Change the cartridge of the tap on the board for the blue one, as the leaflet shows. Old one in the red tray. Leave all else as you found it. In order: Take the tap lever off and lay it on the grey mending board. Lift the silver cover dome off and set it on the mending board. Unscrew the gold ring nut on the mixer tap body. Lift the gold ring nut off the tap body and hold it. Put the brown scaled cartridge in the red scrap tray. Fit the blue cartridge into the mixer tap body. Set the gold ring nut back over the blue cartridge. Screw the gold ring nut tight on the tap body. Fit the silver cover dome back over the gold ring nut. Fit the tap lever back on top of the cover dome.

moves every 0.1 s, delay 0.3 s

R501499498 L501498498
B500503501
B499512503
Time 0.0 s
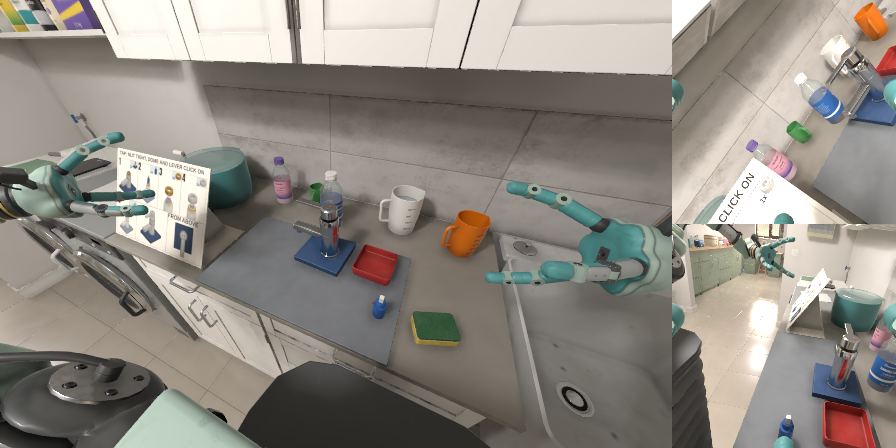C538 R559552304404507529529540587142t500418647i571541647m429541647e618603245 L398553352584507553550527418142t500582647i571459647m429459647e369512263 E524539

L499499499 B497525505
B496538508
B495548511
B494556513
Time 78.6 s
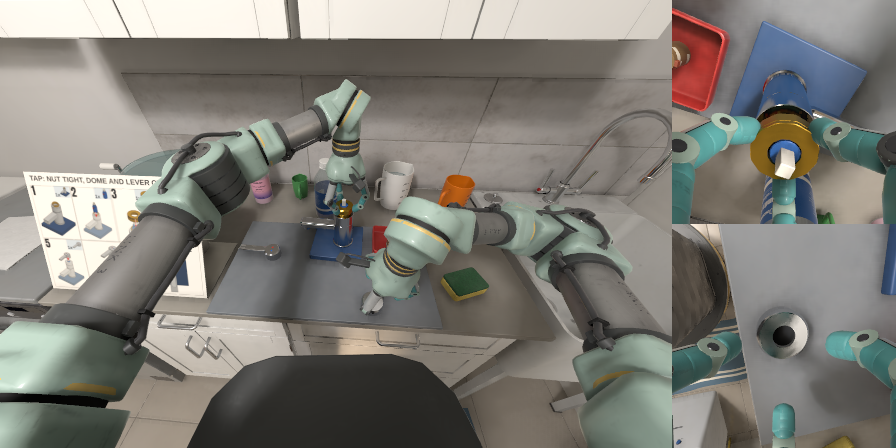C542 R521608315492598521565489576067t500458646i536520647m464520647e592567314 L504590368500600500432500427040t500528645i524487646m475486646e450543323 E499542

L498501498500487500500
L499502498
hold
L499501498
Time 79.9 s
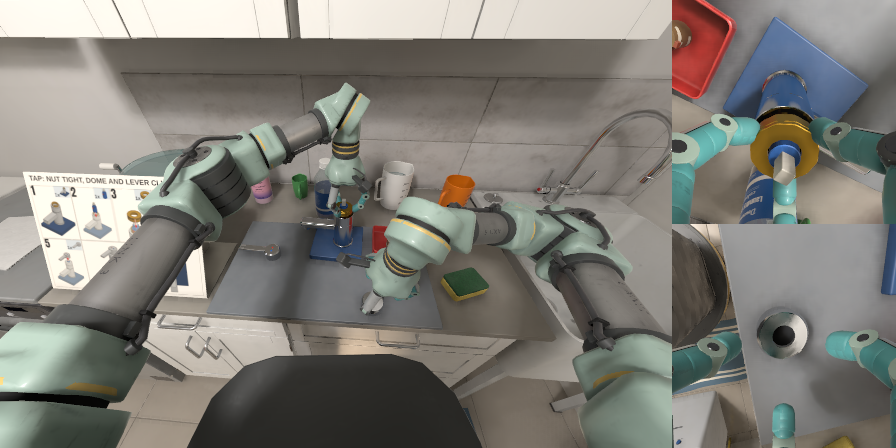C542 R521608315492598521565489576067t500458646i536520647m464520647e592567314 L504592368500600500438500421040t500528645i523486646m475486646e450545323 E499542

L499499498500576500500
L499499498500576500500
L499499498500577500500e503495499
L499499498500577500500
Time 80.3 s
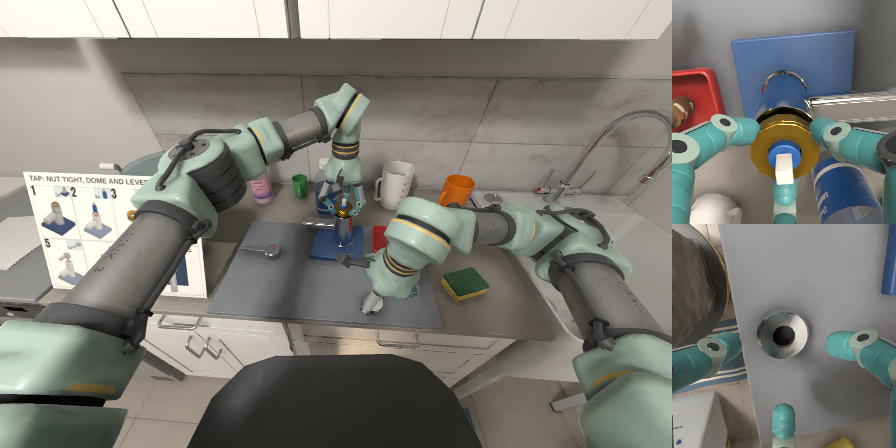C542 R521608315492598521565489576067t500458646i536520647m464520647e592567314 L504592368500600500402500480040t500528645i523486646m475486646e450542323 E499542

L499499498500577500500
L500499498500577500500
L500499498500576500500t499469483i468522478m536524474
L500499498500576500500
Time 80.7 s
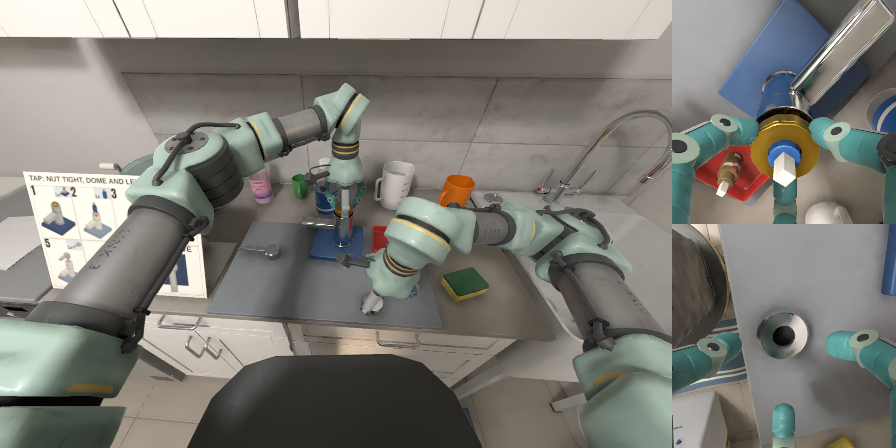C542 R521608315492598521565489576067t500458646i536520647m464520647e592567314 L504592368500600500418500557040t500528645i523486646m475487646e449539323 E499542

L500499498500576500500
L500499498500577500500
L500498498500577500500
L500498498500577500500
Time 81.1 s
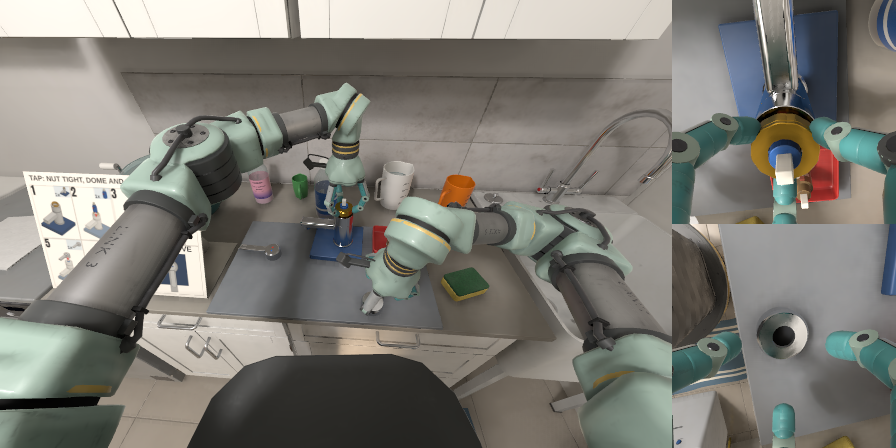C542 R521608315492598521565489576067t500458646i536520647m464520647e592567314 L504592368500600500483500599040t500529645i524487646m475487646e450537322 E499542

L500498498500577500500
L500499498500577499500
L500499497500577499500
L500498497500577499500
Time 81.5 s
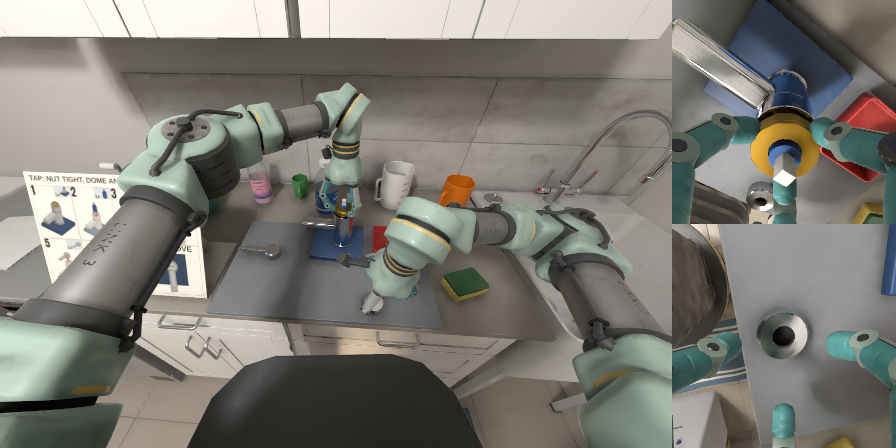C542 R521608315492598521565489576067t500458646i536520647m464520647e592567314 L504592368499600500559501581040t500528645i524487646m475486646e451534322 E499542

L500498497500577500500e503501500
L500498497500576500500
L500498497500576500500
L499498497500576499500t499468482m536524474
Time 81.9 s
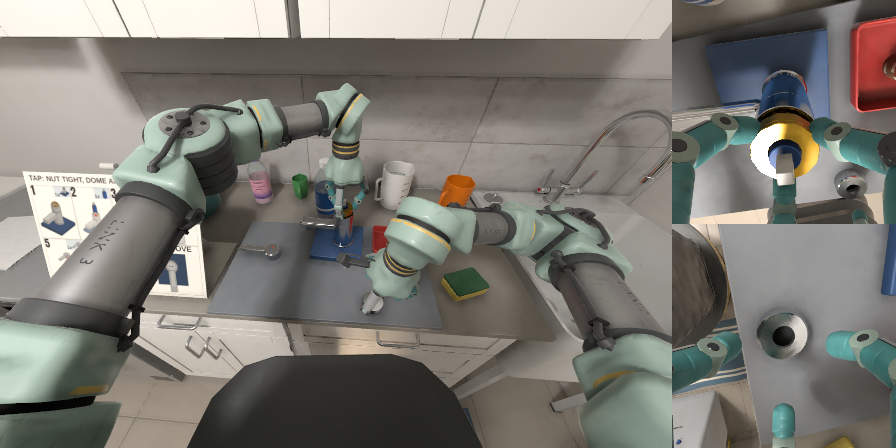C542 R521608315492598521565489576067t500458646i536520647m464520647e592567314 L504592368500600500599500514040t500528645i524487646m475486646e451532321 E499542

L499498497500577499500t499469483
L499498497500576499500t499476488i474517485m529520482
L499498497500569500500t500491497i490506496m511508496
L499498497500558500500t500501500i501500500m499500500
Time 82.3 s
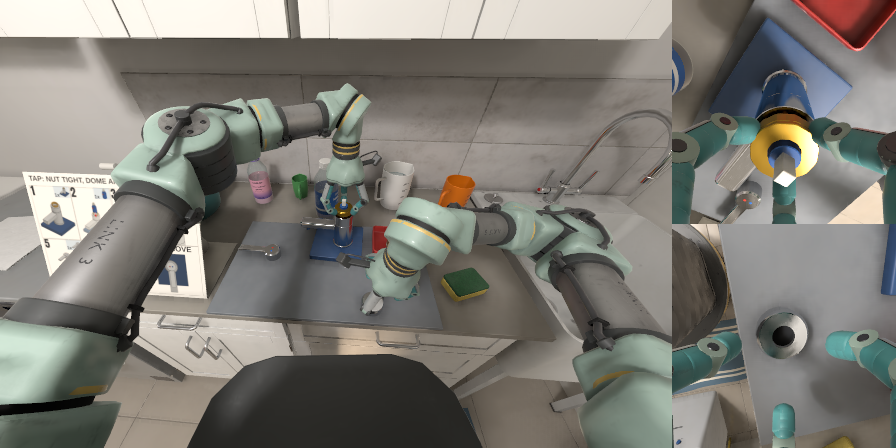C542 R521608314492598521565489576067t500458646i536520647m464520647e592567314 L504592368500600500580501439040t500528645i524487646m475486646e451532321 E499542

L499499497500539500500t500502500i501500500m498499500
L499499498t500503500i502500500m498499500
L499499499500509500500t500503500i502500500m499499500
Lt500501500
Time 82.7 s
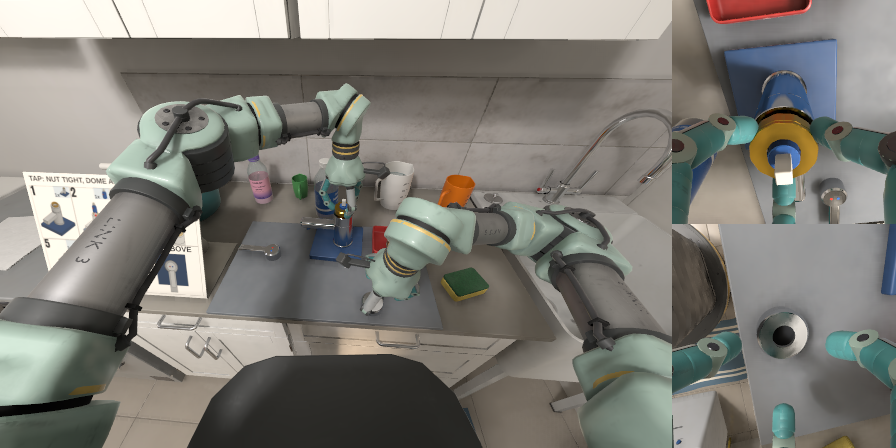C542 R521608314492598521565489576067t500458646i536520647m464520647e592567314 L504592368500600501521501402044t500530645i525485646m473485646e450530321 E499542

hold
hold
L498499498500486500500i502499500m499500500
L498499498500471500500t500501501i502498500m498499500
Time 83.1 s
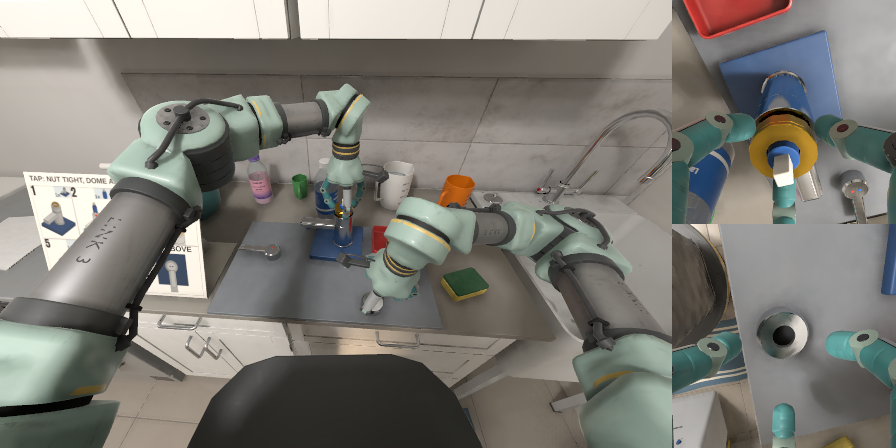C542 R521608315492598521565489576067t500458646i536520647m464520647e592567314 L504592368500600500509500400048t500532645i528485647m472484646e451530321 E499542

L498499498500452500500t500502501i502498500
L499498498500439500500t500502501
L499498499500431500500t500502500
L499498499500427500500
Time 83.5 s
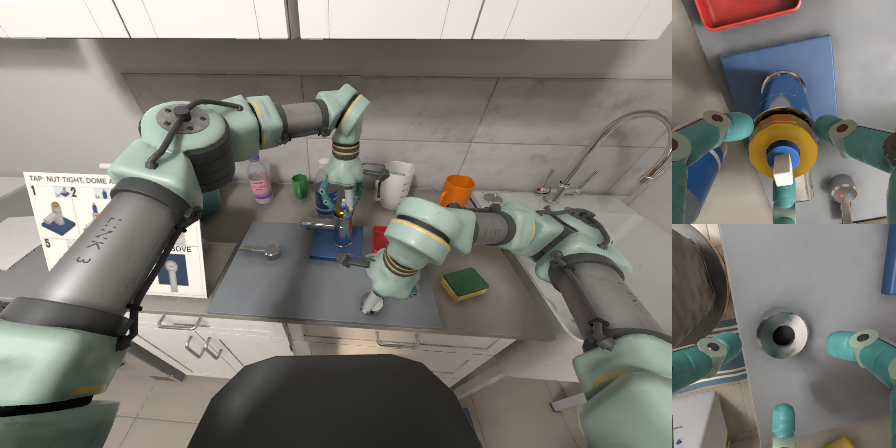C542 R521608315492598521565489576067t500458646i536520647m464520647e592567314 L504592368500600500524500403051t500533646i529483647m471483646e451530321 E499542

L499499499500425500500t500501500
L499499498500425500500e501510502
L499499498500425500500
L498499498500425500500
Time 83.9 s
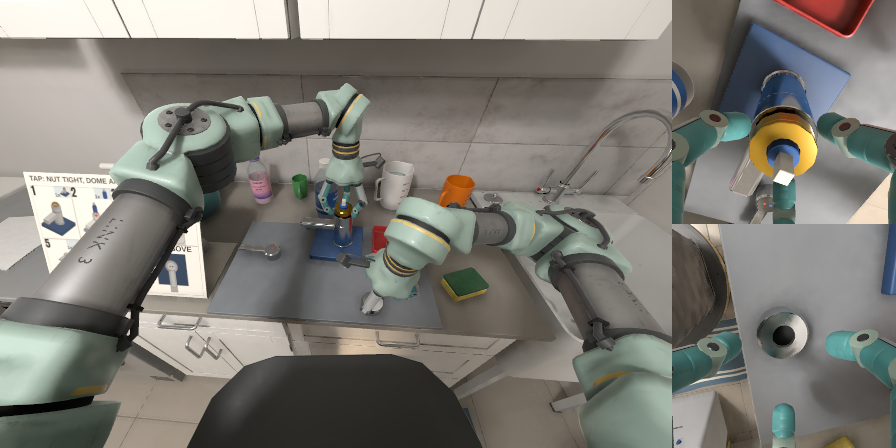C542 R521608315492598521565489576067t500458646i536520647m464520647e592567314 L504592368500600500581500441053t500535646i530483647m470483646e451531321 E499542

L498499498501424500500
L498499498501424500500
L499499498501424500500
L499499498500425500500
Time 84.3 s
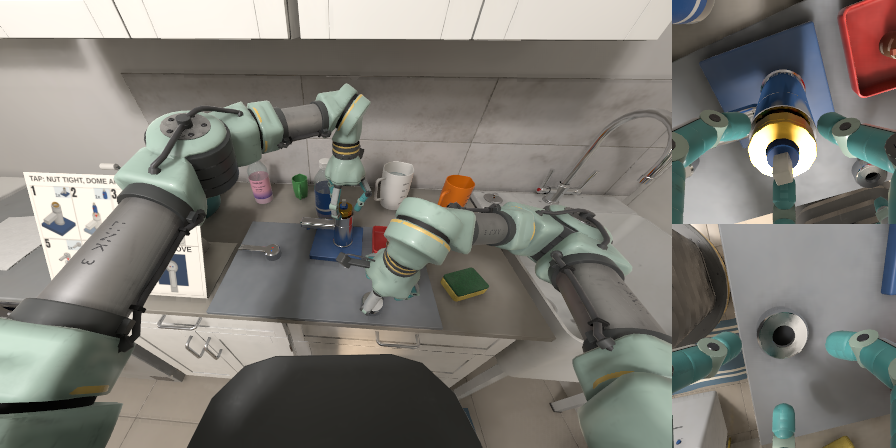C542 R521608315492598521565489576067t500458646i536520647m464520647e592567314 L504592368500600500599500515054t500535646i530483647m470483646e451533321 E499542

L499499499500425500500
L499498499500425500500
L499498498500425500500
L499498498500425500500
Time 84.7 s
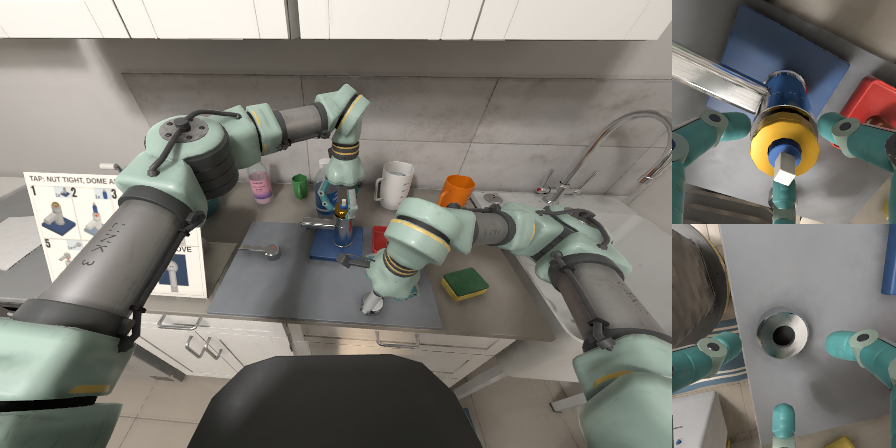C542 R521608315492598521565489576067t500458646i536520647m464520647e592567314 L504592368500600500559500581054t500535646i530483647m470483646e450534322 E499542

L499499498500425500500e503512502
L499499498500424500500
L499499499500424500500
L499499499500424500500
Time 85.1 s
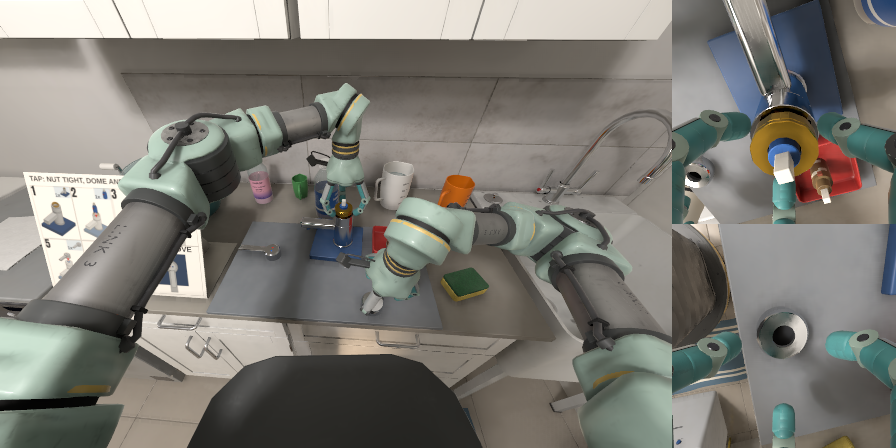C542 R521608315492598521565489576067t500458646i536520647m464520647e592567314 L504592368500600500485500599054t500535646i530483647m470483646e450536322 E499542

L499499498500425500500
L499499498500426500500t500496500i496502500m503502500
L499499498500433500500i496503500m504502500
L498499499500443500500t500496500i496503500m504502500
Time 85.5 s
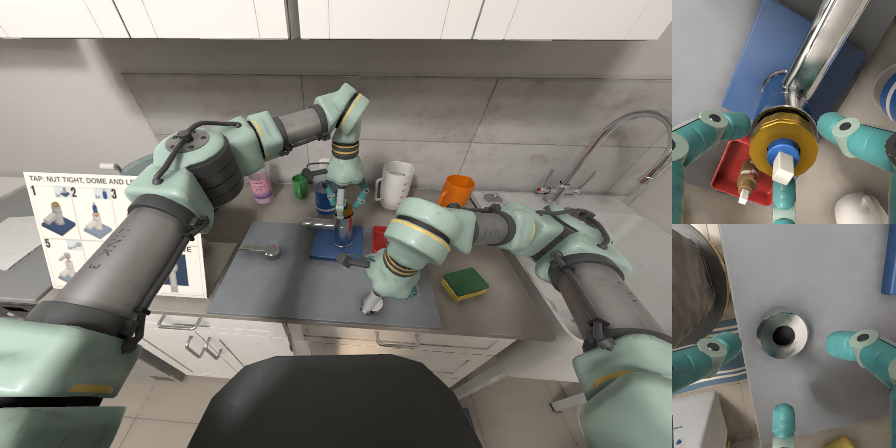C542 R521608315492598521565489576067t500458646i536520647m464520647e592567314 L504592368500600500419500558054t500535646i530483647m470483646e450539323 E499542

L499499498500461500500t500496500i496503500m504502500
L499499498t500496500i499500500m504502500
Lt500495498i492504497m507504497
Lt500483493i476513488m522513489
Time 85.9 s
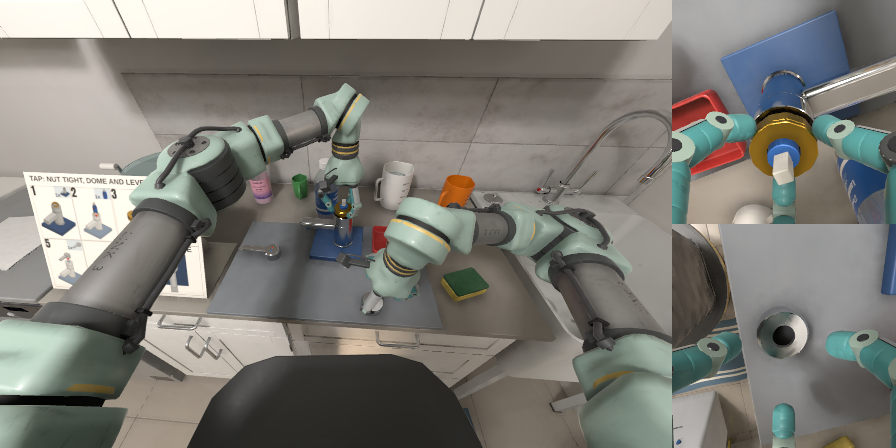C542 R521608315492598521565489576067t500458646i536520647m464520647e592567314 L504592368500600500400500493046t500531646i527485647m473485647e450541323 E499542

Lt500472486i464520477m534521478
Lt500469484i461522473m537523474
hold
Lm536521475
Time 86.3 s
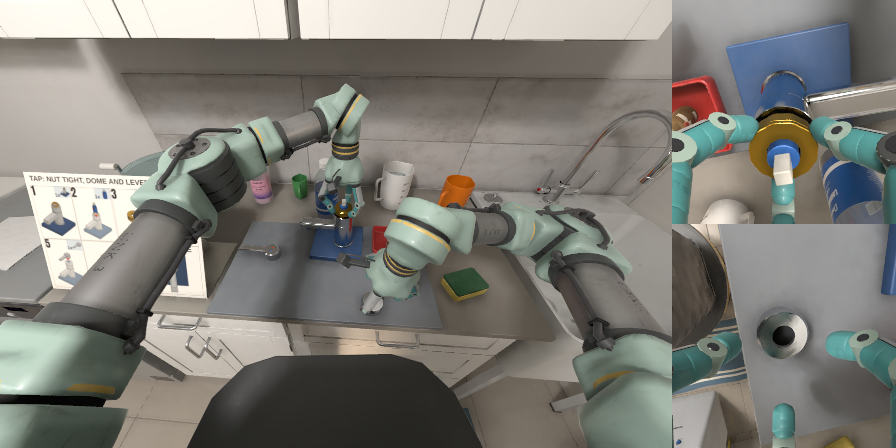C542 R521608315492598521565489576067t500458646i536520647m464520647e592567314 L504592368500600500402500481041t500529646i525486646m476485646e450542323 E499542

L499497498i463522474
hold
L499496498
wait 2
L499497498500513500500
L499497498500529500500
L499497498500549500500
L499497498500563500500
